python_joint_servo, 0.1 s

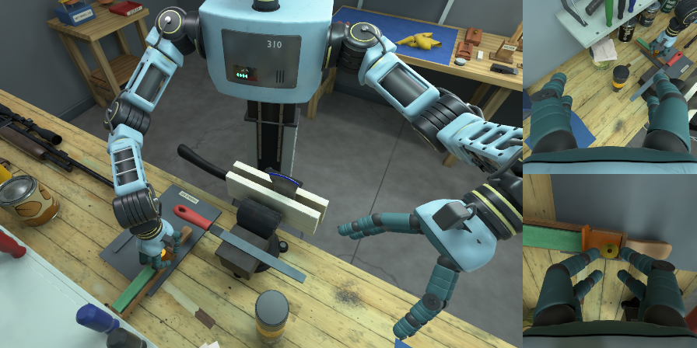R joints 51 25 -53 76 -128 96 48, 541 -166 66, 0 -1 -100, -98 18 0, 25, tips 18 -21 130, 19 21 131, -19 19 130, -19 -19 130. L joints 73 44 -33 68 -87 90 -132, 623 264 388, 36 -65 -67, -87 -49 0, 112, tips 19 66 131, 19 -66 131, -19 -66 131, -19 66 131. Torso joints 793. Base. Camera 782 142 753, -62 -13 -77, -20 98 0
right.servo_j([0.894, 0.434, -0.930, 1.319, -2.239, 1.679, 0.832])
right.gripper.move(0.025)
right.move_thumb(0.018, -0.021, 0.130)
right.move_index(0.019, 0.021, 0.131)
right.move_middle(-0.019, 0.019, 0.130)
right.move_ring(-0.019, -0.019, 0.130)
left.servo_j([1.269, 0.765, -0.579, 1.182, -1.515, 1.572, -2.303])
left.gripper.move(0.112)
left.move_thumb(0.019, 0.066, 0.131)
left.move_index(0.019, -0.066, 0.131)
left.move_middle(-0.019, -0.066, 0.131)
left.move_ring(-0.019, 0.066, 0.131)
torso.move(0.793)
base.move(0.000, 0.000, 0.000)

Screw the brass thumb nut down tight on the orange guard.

right.servo_j([0.899, 0.463, -0.958, 1.354, -2.212, 1.664, 0.647])
right.gripper.move(0.026)
right.move_thumb(0.019, -0.021, 0.131)
right.move_index(0.019, 0.020, 0.131)
right.move_middle(-0.019, 0.021, 0.131)
right.move_ring(-0.019, -0.021, 0.131)
left.servo_j([1.268, 0.765, -0.578, 1.183, -1.515, 1.572, -2.302])
